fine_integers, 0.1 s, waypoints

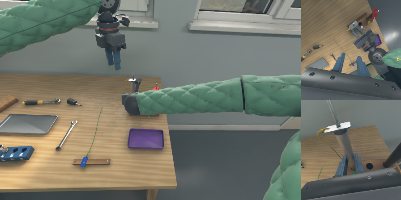R 824 -206 127, 85 4 -52, 5 -100 0, 21. L 765 -137 339, 0 0 -100, -77 -64 0, 36. Camera 270 -216 605, 73 -10 -68, -10 -99 5
82408,-20613,12676,-27183,-671,-15205,2055,76471,-13684,33874,-28429,13363,1,3558

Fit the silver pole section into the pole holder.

81893,-20623,12101,-26787,-648,-15847,4,76456,-13713,33803,-28425,13365,50,3558
